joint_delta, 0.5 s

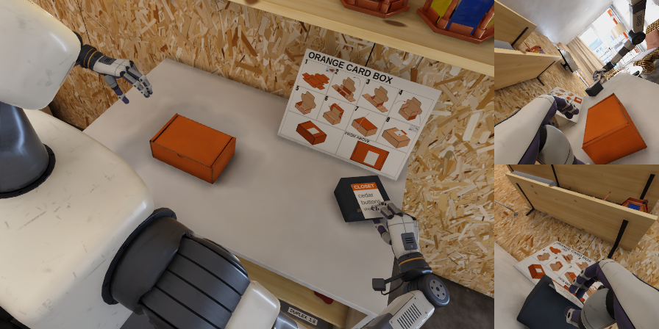R joints 13 41 3 55 140 -65 -106, 583 -437 79, 65 52 -55, 42 35 84, 20, tips 15 29 124, 23 64 125, 6 64 126, -10 40 66, -22 39 60. L joints 21 46 -2 79 116 -88 -78, 512 326 165, 12 -56 -82, -18 80 -57, 85, tips 15 3 124, 23 -96 126, 6 -97 126, -10 -40 66, -22 -39 60. Torso joints 691. Base. Camera -32 -313 823, 58 27 -77, 50 -86 8

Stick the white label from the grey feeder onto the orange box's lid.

R500500500500500500500483t500508500i500490500m500488500r500500500l501500500 L500500500500500500500501t500500500i500500500m500500500r500500500l500500500
